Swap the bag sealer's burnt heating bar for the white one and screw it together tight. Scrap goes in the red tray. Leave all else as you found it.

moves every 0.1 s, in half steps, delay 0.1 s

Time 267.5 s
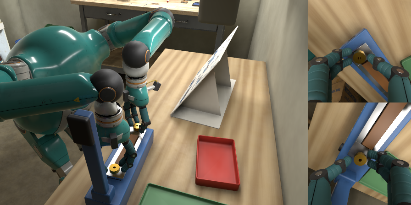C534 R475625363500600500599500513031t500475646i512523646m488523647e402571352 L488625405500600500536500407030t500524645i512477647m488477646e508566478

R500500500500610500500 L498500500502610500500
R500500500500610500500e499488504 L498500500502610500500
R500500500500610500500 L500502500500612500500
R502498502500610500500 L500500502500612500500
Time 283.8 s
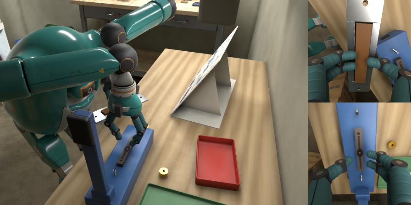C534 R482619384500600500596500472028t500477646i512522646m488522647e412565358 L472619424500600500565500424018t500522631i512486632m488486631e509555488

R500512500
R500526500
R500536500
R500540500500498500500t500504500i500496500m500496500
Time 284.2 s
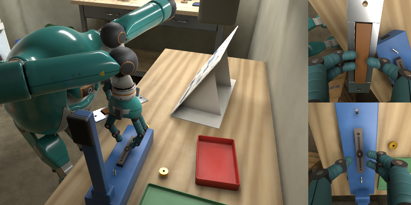C534 R482623384500600500596500472028t500477646i512522647m488522647e412567357 L472619424500600500565500424018t500522631i512487632m488486631e509555488

R500532500t500509500i500492500m500492500
R500520500t500504499i500497499m500497499
Rt500502500i500498500m500497500
R500502500500498500500i500495500m500495500
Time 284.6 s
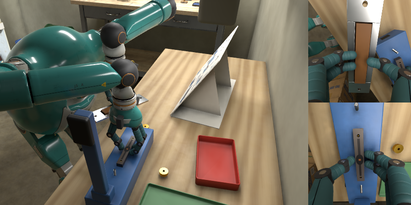C534 R482629384500600500596500473017t500483645i512517646m488517647e413568356 L472619424500600500565500424018t500522631i512487632m488486631e509555488

Rt500499500i500496500m500496500
R500500500500502500500i500495500m500495500
Rt500503499i500499499m500498499
R498500500500498500500t500508498i500496498m500495498
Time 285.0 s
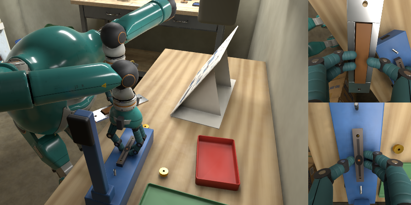C534 R482629384500600500596500473016t500481645i512515647m488515647e413569356 L472619424500600500565500424018t500522631i512487632m488486631e509555488

R498498500500498500500t500512496i500493497m500493497
R500492500500502500500i500492497m500492497
R500486500i500491497m500491497
R500480502
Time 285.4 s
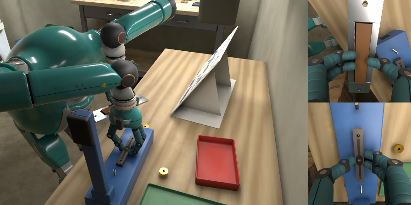C534 R482628384500600500596500473013t500484645i512515646m488514647e413568356 L472619424500600500565500424018t500522631i512487632m488486631e509555488

R500470502e498480508
R500460500e498480508
R500454500e498482508
R498456500
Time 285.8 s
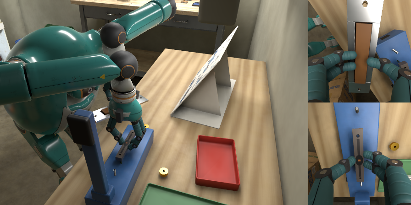C534 R482621384500600500596500473013t500484645i512514646m488514647e412564358 L472619424500600500565500424018t500522631i512487632m488486631e509555488

R500470500
hold
hold
hold
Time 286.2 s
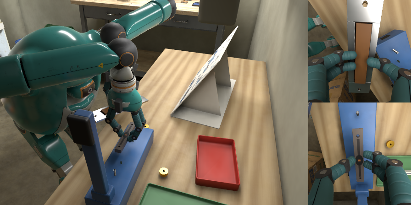C534 R482616384500600500596500473013t500484645i512514646m488514647e412563358 L472619424500600500565500424018t500522631i512487632m488486631e509555488

R493496486 L503498496500506500500
R484490470500498500500 L506498493500512500500
R474484450500496500500 L509500488500518500500
R468480436500496500500 L513500484500524500500
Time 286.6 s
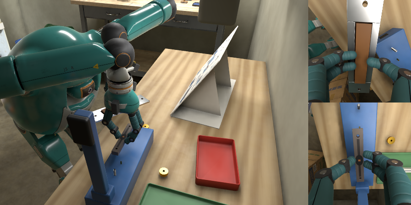C534 R478614378500600500597500474013t500484645i512514646m488514647e408564357 L473619422500600500559499419018t500522631i512487632m488486631e510556487

R473482443500496500500 L511500488502522500500
R481488461 L508498491500516500500
R492494482
hold
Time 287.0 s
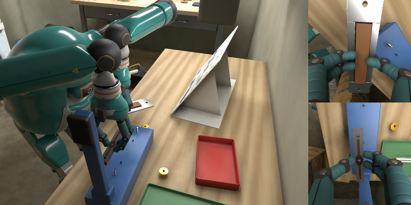C534 R474611369500600501597500476013t500484645i512514646m488514647e402565355 L475619420500600500548500412018t500522631i512487632m488486631e510558486

hold
Lt500489493i500506497
B500500501
B500503509
B499508524
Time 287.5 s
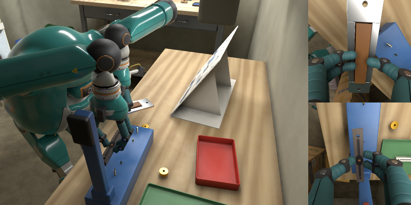C534 R475611369500600500597500476013t500484645i512514646m488514647e404565355 L475619420500600500549500413018t500522630i512487632m488486631e510558488

B498514541
B498518554
B498521562
B497523566
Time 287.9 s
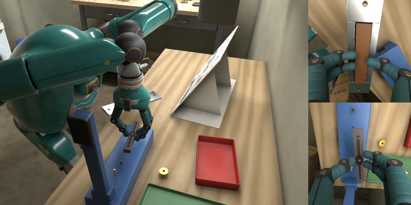C534 R493611386500600500599500490013t500484645i512514646m488514647e427565364 L486619437500600500560499420018t500522630i512486632m488486631e512558511

B497522565
R498498502 B497520560
B498516549
B499511534
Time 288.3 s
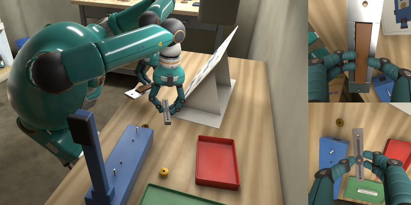C534 R515611415500600500600500509013t500484645i512514646m488514647e453565380 L499619463500600499574499433018t500522630i512486632m488486631e510558540

B499506518
hold
hold
hold
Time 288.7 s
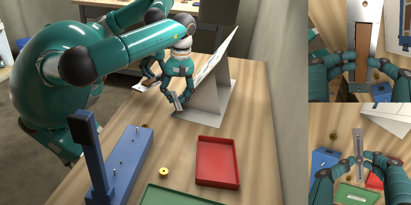C534 R519611423500600500599500514013t500484645i512514646m488514647e457565383 L501619470500600500577499436018t500522630i512486632m488486631e509558545

hold
hold
hold
hold
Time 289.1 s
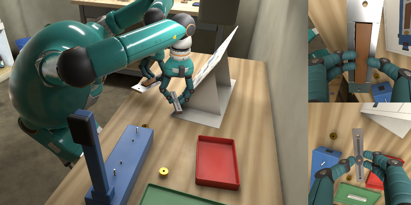C534 R519611422500600500599500513013t500484645i512514646m488514647e457565383 L500619470500600500577500436018t500522630i512486632m488486631e509558544

R508502491
R521506480
R536510463500502500500 Li500505498m500511493
R550514447
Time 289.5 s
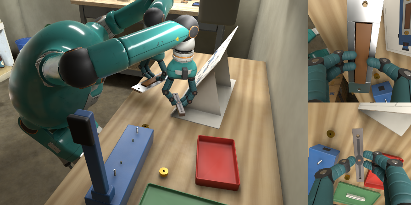C534 R523612418500600501599500513013t500484645i512514646m488514647e459566383 L500619470500600500577499436018t500522630i512486632m488486631e509558544

R558518438500502500500
R563522433498502500500
R563526431498502500500
R561530433e538516524
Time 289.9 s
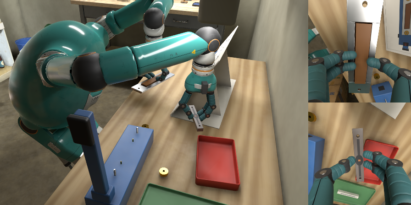C534 R537617404499600500599500511013t500484645i512514646m488514647e466570387 L500619470501600500577499436018t500522630i512486633m488486631e509558544

R557536432498502500500e539520527
R552540437e541524529
R544542448
R532540462500500498500
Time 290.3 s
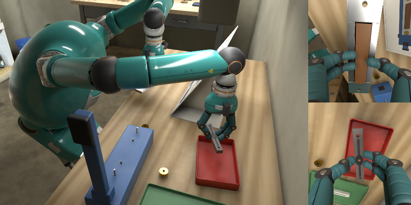C534 R547624391499600500599501510013t500484645i512514646m488514647e473574391 L500619470501600500577499436018t500522630i512486633m488486631e509558544

R519530477
R508518491
R502508498
R500502500
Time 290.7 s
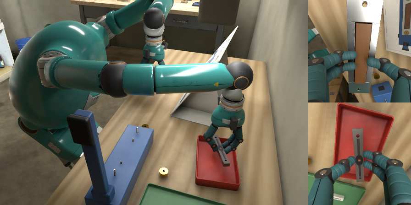C534 R551630387500600500599500510013t500484645i512514646m488514647e477579394 L500619470500600500577499436018t500522630i512486633m488486631e509558544

hold
hold
R500508500
R500520500
R500536500
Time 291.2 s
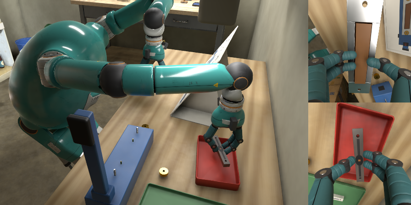C534 R551631387500600500599500510013t500484645i512514646m488514647e477580394 L500619470500600500577499436018t500522630i512486633m488486631e509558544

R498546500
R498542500
R500532500i500493497
R500520500
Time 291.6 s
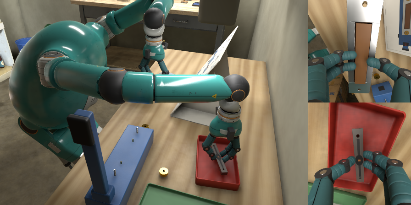C534 R551640387500600500599500510013t500484645i512514646m488514647e477584392 L501619470500600500577500436018t500522630i512486633m488486631e509558544

R500512500t500508497i500495498m500493497
Rt500503499i500498499m500498499
Rt500499500i500501500m500501500
Rt500498500i500502500m500502500
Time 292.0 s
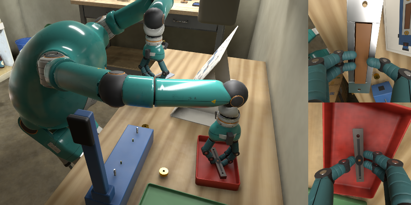C534 R551642387500600500599500510014t500484645i512515646m488514647e477584392 L501619470500600500577500436018t500522630i512486633m488486631e509558544

Rt500497500i500503500m500503500
Rt500496500i500504500m500504500
Rt500495500i500505500m500506500
Rt500497500
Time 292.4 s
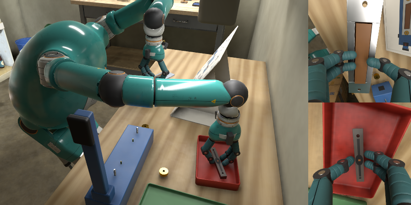C534 R551642387500600500599500510022t500479645i512518646m488518647e477584392 L500619470500600500577499436018t500522630i512486633m488486631e509558544

hold
hold
hold
hold
R500490500
